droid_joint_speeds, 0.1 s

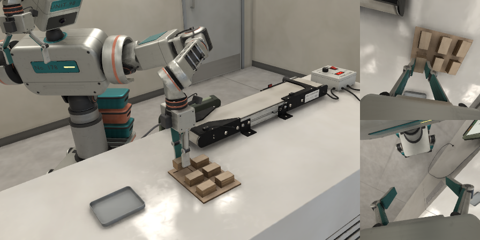R joints 145 10 -75 99 -91 126 -125, 342 6 1154, 0 0 -100, 0 100 0, 144. L joints -29 111 40 83 -107 105 109, 561 610 907, 0 0 -100, 71 70 0, 29. Torso joints 176. Camera 1432 829 1485, -87 -21 -44, -20 98 -8

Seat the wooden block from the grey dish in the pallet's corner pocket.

[0.00, 0.00, 0.01, 0.01, 0.00, 0.00, 0.01, 0.00, -0.09, -0.03, -0.01, 0.04, 0.03, -0.15, 0.02, 1.00, 0.000]
